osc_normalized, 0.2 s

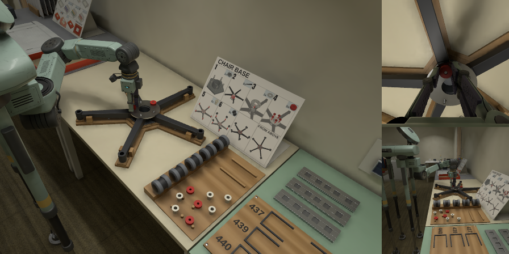R 575 -29 81, -1 0 -100, 79 61 0, 26. Base. Camera 40 -884 828, 55 51 -66, 71 -70 6

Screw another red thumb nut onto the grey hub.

[-0.006, -0.001, -0.001, 0.000, 0.001, -0.008, 0.72, 0.000, 0.000, 0.000]
